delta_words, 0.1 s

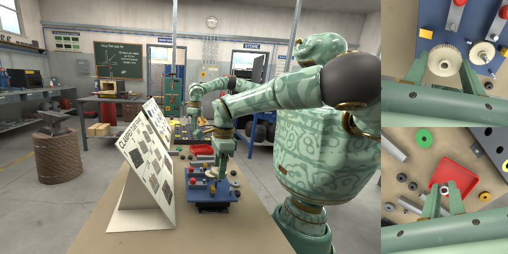R 34 277 974, 0 100 0, 46 0 89, 14. L 112 294 525, 0 100 -2, -7 2 100, 51. Base. Camera 1264, 1 27 96, 100 -5 0

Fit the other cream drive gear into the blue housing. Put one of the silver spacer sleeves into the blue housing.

R close 14 L left 1 down 1 tipaway 0 close 10
